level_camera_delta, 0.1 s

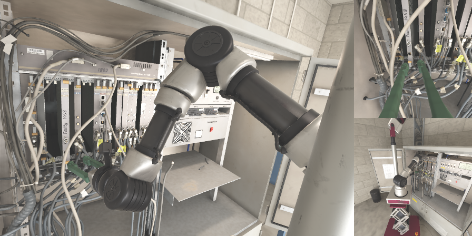R -255 300 515, -71 19 67, 66 -14 74, 26. Camera 1402, 3 24 97, 99 -12 0

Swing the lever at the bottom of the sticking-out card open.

R492508497492504509503
